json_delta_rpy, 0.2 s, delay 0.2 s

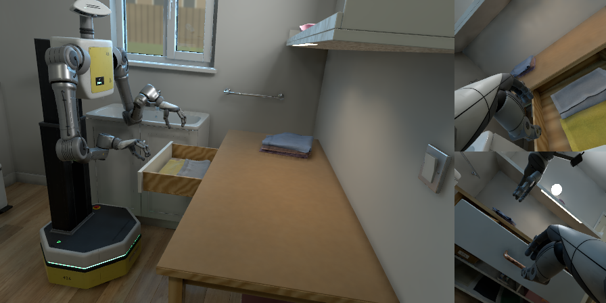R 338 13 746, 71 1 -70, 70 1 71, 25, tips 15 30 135, 25 72 135, 6 71 135, -11 72 131. L 467 148 903, 25 3 -97, -96 -14 -26, 60, tips 12 -13 134, 25 -89 136, 7 -89 136, -11 -90 131. Base. Camera 959 -1497 1363, -11 94 -33, 99 14 8

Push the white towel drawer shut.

{"right": {"position": {"x": 12.4, "y": 1.1, "z": -9.3}}, "left": {"position": {"x": 0.3, "y": 0.2, "z": -0.2}}}
